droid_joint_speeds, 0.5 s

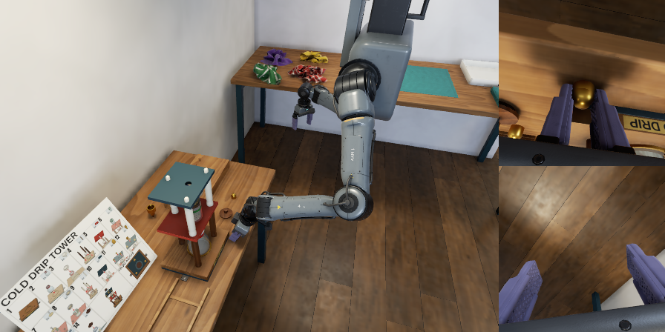R joints -6 -11 38 107 -38 -98 34, 329 -379 791, 0 0 -100, 58 82 0, 94. L joints -25 44 1 97 -30 -35 58, 367 455 741, 44 4 -90, -8 100 0, 23. Torso joints 486. Base. Camera -25 1207 1763, 31 -72 -62, -92 -39 -1

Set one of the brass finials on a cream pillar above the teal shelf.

[-0.01, 0.00, -0.01, -0.01, 0.00, 0.01, 0.01, 0.00, -0.13, 0.14, 0.17, 0.25, -0.22, -0.02, 0.20, 0.89, 0.003, 0.000, 0.000, 0.000]
